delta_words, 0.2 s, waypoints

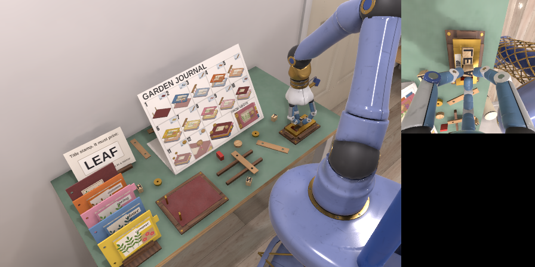R 289 851 855, 10 99 -13, 15 -14 -98, 13, tips 0 -18 146, 15 9 146, -7 4 142. Base. Camera 908, -6 72 69, 100 8 0

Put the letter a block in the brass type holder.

R left 1 down 3 away 1 tipaway 0 close 13t500507497i494490495m500500500 B500500500
